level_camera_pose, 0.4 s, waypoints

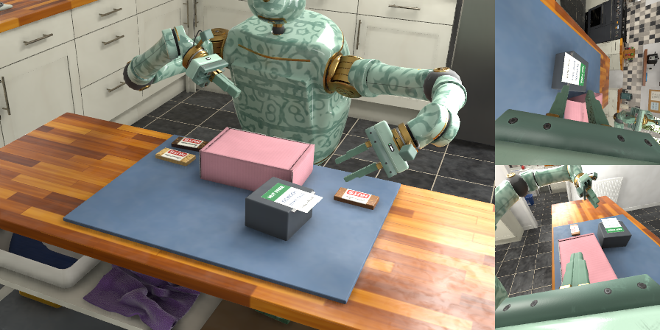R -25 556 1437, 74 45 -49, -50 -12 -86, 0. L 219 618 1152, -86 51 0, -46 -78 41, 32. Base. Camera 774, 1 47 88, 100 -1 0
R494639609574545451450488414000 L555654538414551500454422541032 B500500500

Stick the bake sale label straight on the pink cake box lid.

L555654533416554503447417519032
